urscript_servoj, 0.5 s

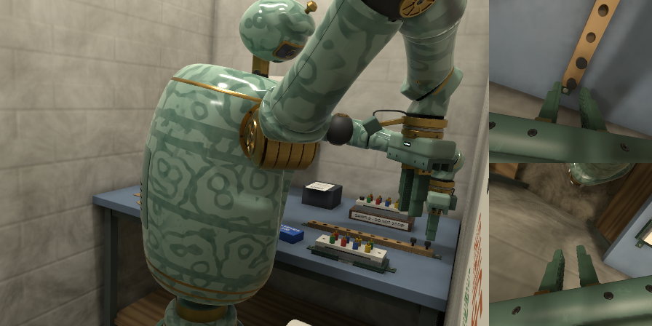R joints 11 128 14 142 148 -81 72, 313 -288 1030, -1 0 -100, -1 100 0, 19. L joints 99 0 -100 49 125 -98 47, 609 18 861, -1 1 -100, 53 85 0, 26. Torso joints 253. Base. Camera -96 -852 1203, 20 96 -18, 98 -19 7
servoj([0.1976, 2.2420, 0.2420, 2.4754, 2.5893, -1.4095, 1.2617]) # right
rq_move(210) # right
servoj([1.7247, -0.0040, -1.7397, 0.8515, 2.1770, -1.7175, 0.8138]) # left
rq_move(195) # left
set_torso([0.253])
set_base([0.000, 0.000, 0.0000])

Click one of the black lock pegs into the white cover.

servoj([0.1984, 2.2408, 0.2408, 2.4754, 2.5891, -1.4100, 1.2613]) # right
servoj([1.6973, 0.0077, -1.7448, 0.8687, 2.1331, -1.6744, 0.8043]) # left
set_base([0.000, 0.000, -0.0006])
